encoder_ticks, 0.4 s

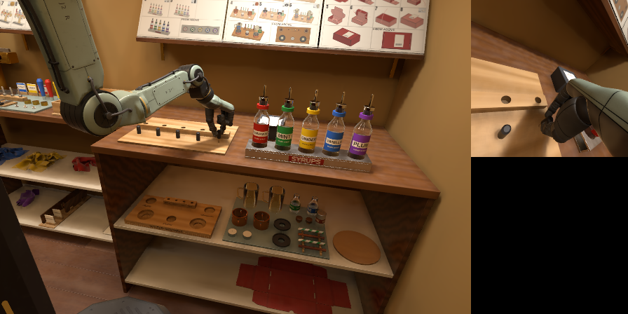R joints -12 2 100 -13 -64 20, 601 91 58, 5 0 -100, 99 -10 5, 2, tips 19 40 148, 22 69 150, 8 53 78, -13 50 70. Torso joints 787. Base. Camera -76 -617 439, 66 60 -45, 69 -72 4
1906,2071,3185,1901,1322,2278,2,19,40,148,22,69,150,8,53,78,-13,50,70,787,0,0,2048

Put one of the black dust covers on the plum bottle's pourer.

1910,2098,3303,1915,1180,2240,0,21,46,147,22,64,148,8,54,78,-13,51,70,787,0,0,2048
